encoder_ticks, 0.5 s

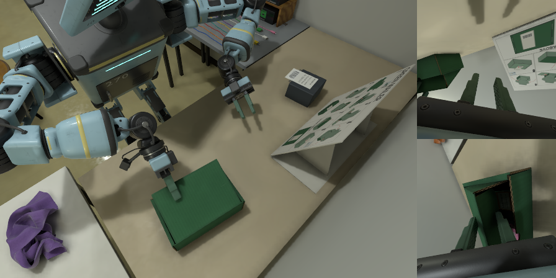R joints 141 30 -111 113 49 -77 11, 615 -132 112, 73 -11 -67, -67 9 -74, 36. L joints 131 72 -123 137 -19 -46 75, 534 238 105, 91 -33 -23, 40 79 47, 30. Torso joints 282. Base. Camera 862 -187 714, -45 34 -83, 63 77 -3
3650,2387,780,3330,2603,1177,2174,36,3537,2871,651,3612,1833,1522,2905,30,282,0,0,2048

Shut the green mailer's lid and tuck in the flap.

3646,2385,772,3339,2578,1169,2192,35,3526,3211,681,3598,1710,1840,2715,30,281,0,0,2048
